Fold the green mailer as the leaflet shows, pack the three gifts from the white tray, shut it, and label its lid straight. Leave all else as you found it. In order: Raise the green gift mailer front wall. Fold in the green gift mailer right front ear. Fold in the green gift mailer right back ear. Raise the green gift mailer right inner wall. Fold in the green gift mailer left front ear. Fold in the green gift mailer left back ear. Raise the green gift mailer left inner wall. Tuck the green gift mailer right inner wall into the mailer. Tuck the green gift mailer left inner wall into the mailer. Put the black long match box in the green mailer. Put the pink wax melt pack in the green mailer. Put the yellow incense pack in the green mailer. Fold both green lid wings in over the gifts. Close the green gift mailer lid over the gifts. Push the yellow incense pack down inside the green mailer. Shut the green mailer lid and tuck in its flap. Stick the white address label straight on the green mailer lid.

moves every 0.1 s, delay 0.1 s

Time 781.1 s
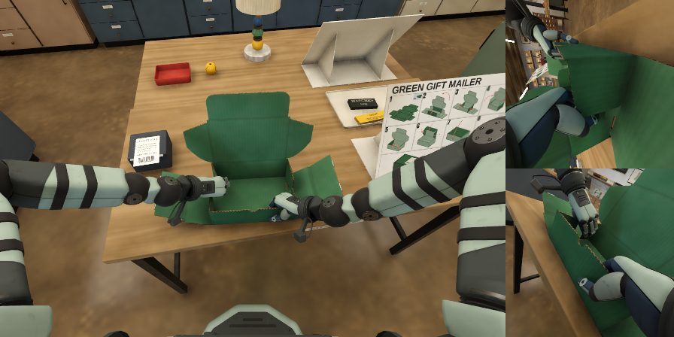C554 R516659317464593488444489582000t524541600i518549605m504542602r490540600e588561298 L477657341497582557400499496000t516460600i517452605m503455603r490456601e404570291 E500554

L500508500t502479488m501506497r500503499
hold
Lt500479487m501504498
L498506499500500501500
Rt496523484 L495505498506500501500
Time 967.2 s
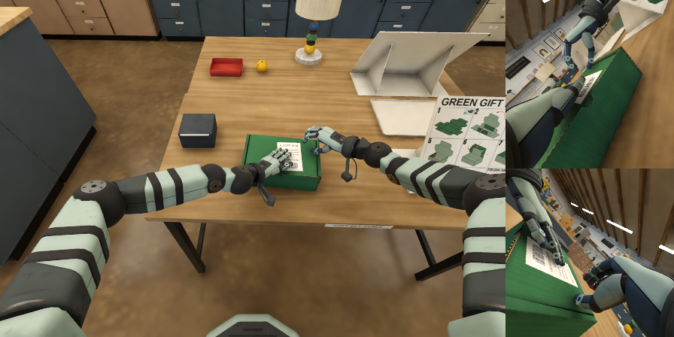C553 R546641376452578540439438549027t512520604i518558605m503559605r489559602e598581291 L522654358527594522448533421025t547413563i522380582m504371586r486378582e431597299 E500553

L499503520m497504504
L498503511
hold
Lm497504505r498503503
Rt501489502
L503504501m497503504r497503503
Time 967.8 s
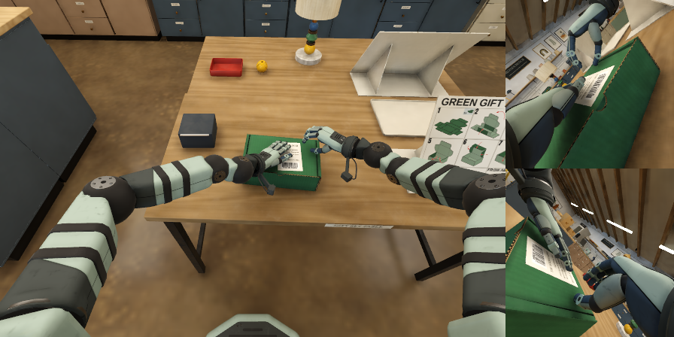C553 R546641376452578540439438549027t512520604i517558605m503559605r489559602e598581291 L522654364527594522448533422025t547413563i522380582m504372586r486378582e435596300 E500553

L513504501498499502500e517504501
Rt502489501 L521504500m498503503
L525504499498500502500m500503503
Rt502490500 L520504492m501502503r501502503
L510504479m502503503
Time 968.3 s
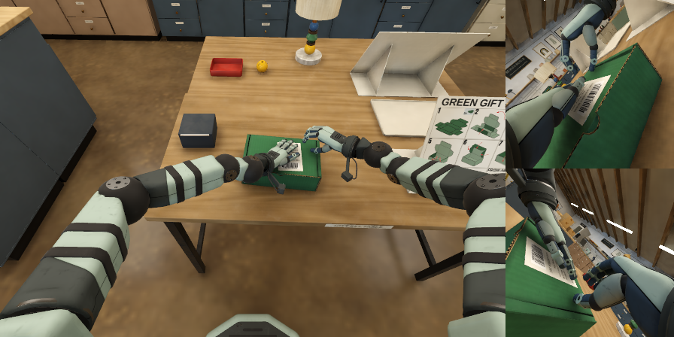C553 R547640376452578540439438549027t513519605i518558605m503559605r489559602e598581291 L530654365526594522449533421025t547413563i522380582m499371585r481378581e444597301 E500553

L502504470m502504504r502503504
L497503467499501502500m503505505r503502503e487506497
Rt500489501 L497504467m503505505r503502503
L497504467m504505505r504503503
L498503467m504505505r504504504
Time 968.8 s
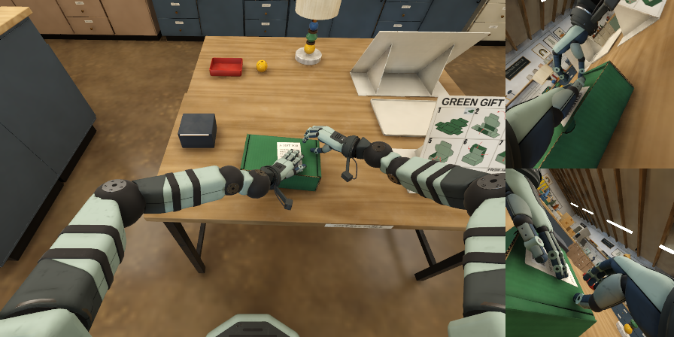C553 R547640376452578540439438549026t513520604i518558605m503559605r489559602e598581291 L531654352525594522448532421025t547413563i522380582m501371584r483377581e439598300 E500553

L497503468m503505506r503503503
L498503474m502505506r502504503
L498503485e497505497
Lm501505505r500504504
hold
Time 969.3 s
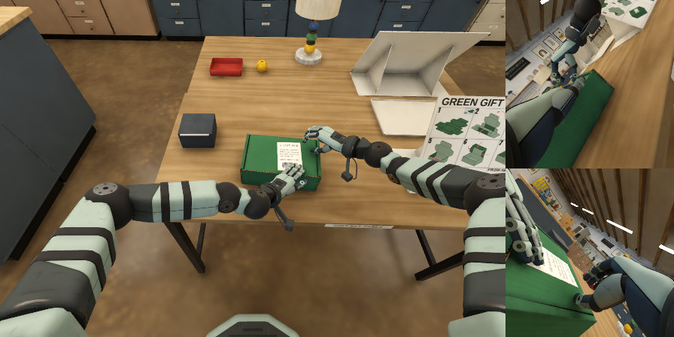C553 R546640376452578540439438549026t513520604i517558605m503559605r489559602e598581291 L530654340525594522448532421025t547413563i522380582m504371586r487379582e434600298 E500553

hold
R499496498 L499495498
R499487498t500487500i500503500m500502500r500502500 L499486498r500504504
R500474498t500485499i500506500m500505500r500506500 L498474498m500504504r499503504
R502465497t500494499i500509500m500509500r500509500 L495465498m499498498r499498499e494488503
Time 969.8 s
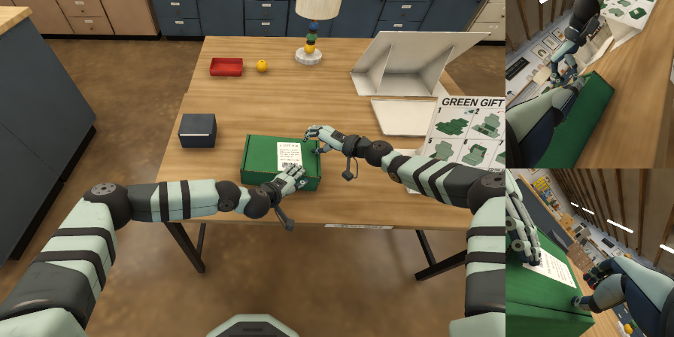C553 R546638375452579539439438550035t513512605i518559605m503560605r489560602e599579290 L530652339524595521448531421023t547413563i522380582m505375589r486382585e434599298 E500553

R510461492500497500500t500498500i500510500m500510500r500510500 L483462497500502500500m499496496r499496497
R521463487500495500500t500498500i500511500m500511500r500511500 L470466496500504500500m499496496r500497496
R531469483500493500500t500494500i500511500m500511500r500511500 L460473496500505500500
R537478480500492500500t500491500i500511500m500511500r500511499 L455481495500506500500e456487485
R541484479500491500500t500490500i500510500m500511500r500511499 L452487494499506500500r500501500e452492479
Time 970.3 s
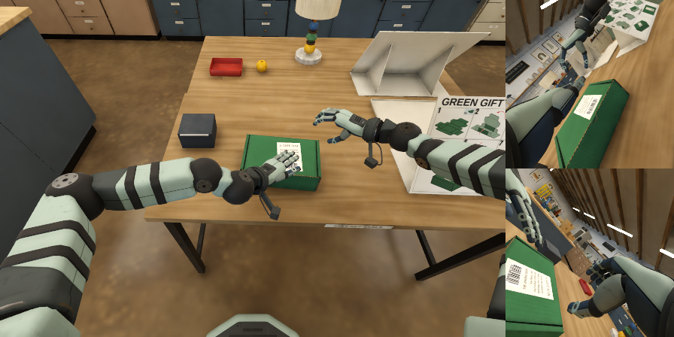C553 R555621371450579536436438546058t513504604i518575605m503575605r489575603e607567284 L519635338525595520444531423025t547413563i522380582m504372586r486380584e422590297 E500553

R539487480500491500500t500490499i500508500m500511500r500508500 L451489494499506500500r500501500
R524491486t500493499i500507499m500508500r500506500 L451490494500507500500r499497496
R508496494t500496499r500505500 L454490495500506500500
L470494496500504500500
L489498498
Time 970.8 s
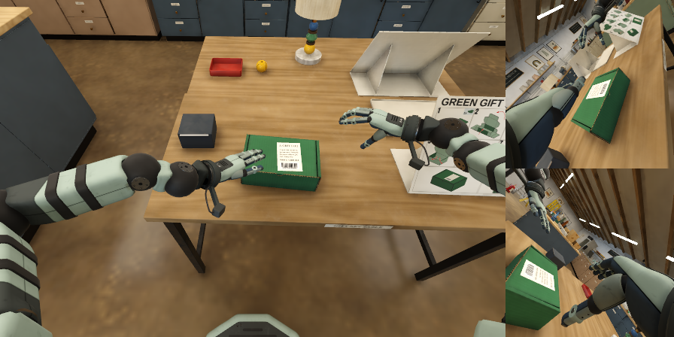C553 R570616363446579530431438538081t513490603i518588604m503589605r489589602e612567278 L492629335527595517435531430025t547413563i522380582m504372586r485381585e397584283 E500553

hold
hold
Lr500501500
L499499499r500498497
R498499498
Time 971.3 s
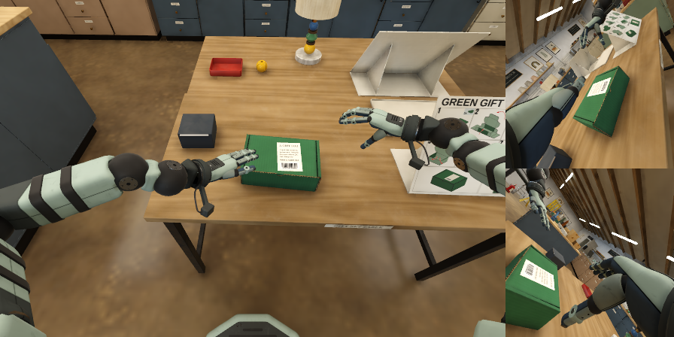C553 R570616364446579530431438538081t513490603i518589604m503589605r489590602e612567277 L492629335527595517434531431025t547413563i522380582m504372586r485382586e397584282 E500553

R497499498
hold
hold
R499499498500499500500
hold
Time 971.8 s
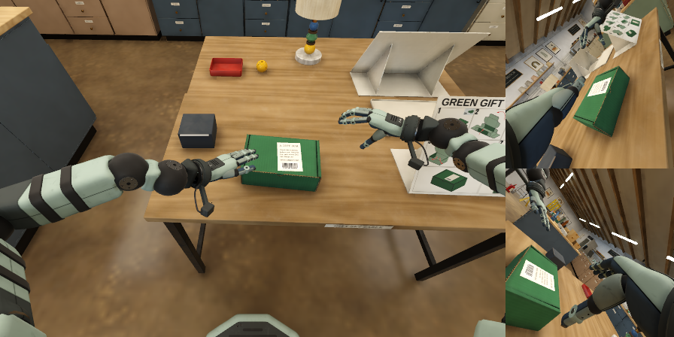C553 R570616363446579530431438538081t513490603i518589604m503589605r489590602e612567278 L492629335527595517435531431025t547413563i522380582m504372586r485381585e397584282 E500553

hold
hold
hold
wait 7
Lr500501500
Lr500498497
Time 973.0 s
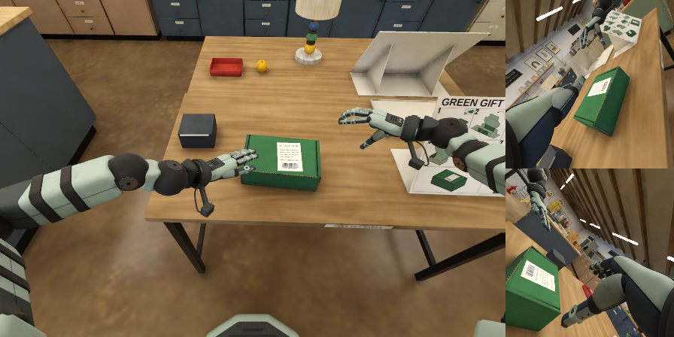C553 R570616363446579530431438538081t513490603i518589604m503589605r489590602e612567278 L492629335527595517435531431025t547413563i522380582m504372586r485381585e397584283 E500553

done
